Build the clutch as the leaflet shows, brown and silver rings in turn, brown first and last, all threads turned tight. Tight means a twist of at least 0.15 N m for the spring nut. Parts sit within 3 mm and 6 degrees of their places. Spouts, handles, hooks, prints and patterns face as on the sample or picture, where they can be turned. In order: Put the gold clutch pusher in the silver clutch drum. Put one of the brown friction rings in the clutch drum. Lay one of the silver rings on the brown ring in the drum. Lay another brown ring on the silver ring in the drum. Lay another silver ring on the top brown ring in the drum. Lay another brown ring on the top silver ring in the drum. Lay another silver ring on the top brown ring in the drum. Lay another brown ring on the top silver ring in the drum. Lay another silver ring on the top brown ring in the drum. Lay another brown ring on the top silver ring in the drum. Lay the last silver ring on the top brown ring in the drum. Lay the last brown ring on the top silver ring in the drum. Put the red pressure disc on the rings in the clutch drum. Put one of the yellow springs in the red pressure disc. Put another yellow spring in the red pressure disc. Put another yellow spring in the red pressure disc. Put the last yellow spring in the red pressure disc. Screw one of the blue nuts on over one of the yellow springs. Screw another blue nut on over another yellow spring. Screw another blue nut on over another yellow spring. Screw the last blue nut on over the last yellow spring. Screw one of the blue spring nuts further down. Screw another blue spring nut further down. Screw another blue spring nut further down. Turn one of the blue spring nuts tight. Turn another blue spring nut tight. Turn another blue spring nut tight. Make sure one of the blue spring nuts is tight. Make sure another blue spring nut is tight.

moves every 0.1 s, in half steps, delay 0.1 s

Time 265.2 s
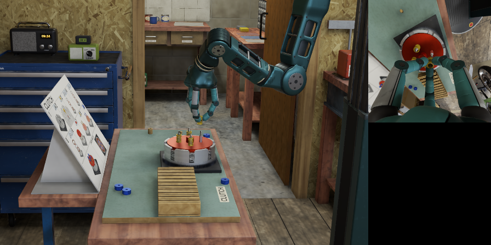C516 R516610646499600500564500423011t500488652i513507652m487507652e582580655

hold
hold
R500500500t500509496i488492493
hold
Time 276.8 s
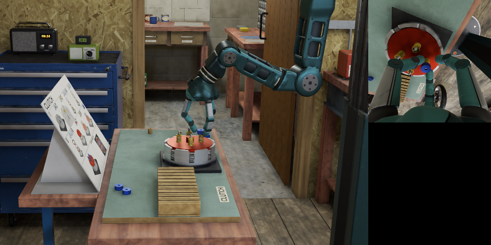C516 R518619648501600500599499489031t500479652i519511652m476514654e596582661

R471500494t500498501m506497498
R481500484m507496497
R496500471m508495497
R512500472
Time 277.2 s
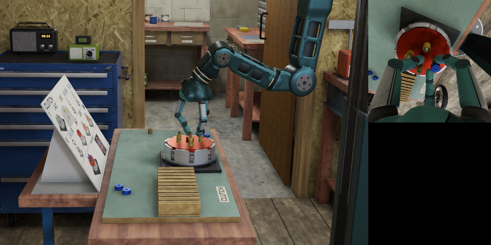C516 R513619645500600500599500489029t500477653i519511652m480512652e591582659

R519498477m500500501
R521500476m498501501
R519502477
R522500490i492496498
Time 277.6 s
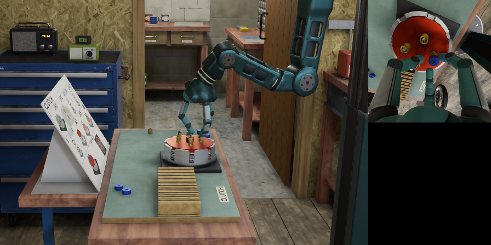C516 R516619641500600500599500489033t500477653i525515654m481511652e593582659

R527500510i492495497
R519500525i493496498
R508500528i499500500
R510502529i502501501
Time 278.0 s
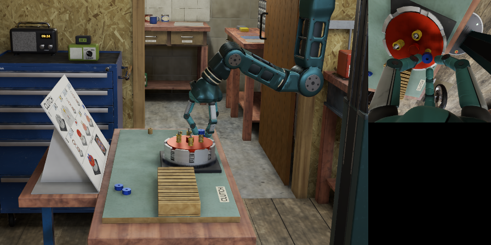C516 R520619643499600499599501489030t500473654i517510651m480511652e597582661

R511502527t500505498
R497502524t500507497
R479502520t500508497
R472500506t500506498
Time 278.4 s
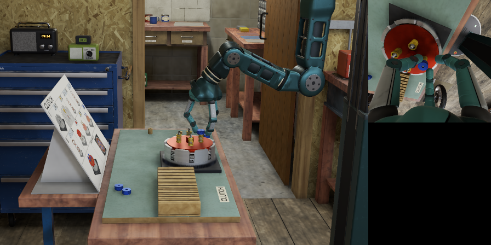C516 R520619648500600500599500489029t500476652i519511652m480511652e599582661

R473500494t500500501
R469500493t500498501
R468500495m505497498
R481500484m507496498
